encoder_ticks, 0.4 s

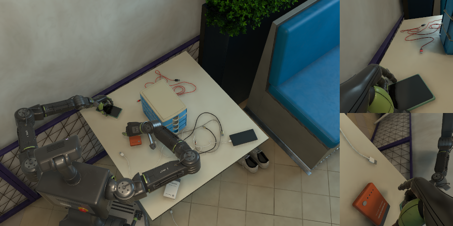R joints 91 54 -105 111 118 -36 -88, 446 -102 71, 45 24 -86, -43 90 3, 71, tips 15 -12 123, 16 105 124, 6 43 74, -10 40 66, -21 39 59. L joints 81 40 -101 86 69 -30 57, 586 104 14, -5 -41 -91, -99 16 -2, 47, tips 18 -4 125, 15 -86 125, 6 -45 63, -10 -43 56, -22 -42 51. Torso joints 308. Base. Camera -366 -558 1812, 48 14 -86, 25 -97 -2
3087,2663,848,3308,3389,1643,1048,71,15,-12,123,16,105,124,6,43,74,-10,40,66,-21,39,59,2972,2505,896,3032,2838,1711,2693,47,18,-4,125,15,-86,125,6,-45,63,-10,-43,56,-22,-42,51,308,0,0,2048

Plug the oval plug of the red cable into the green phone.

3096,2644,828,3311,3364,1694,1094,62,15,-2,124,15,90,124,6,44,74,-10,40,66,-21,39,59,2966,2506,894,3030,2828,1717,2695,31,13,-15,125,16,-73,125,6,-45,63,-10,-43,56,-22,-42,51,310,0,0,2048
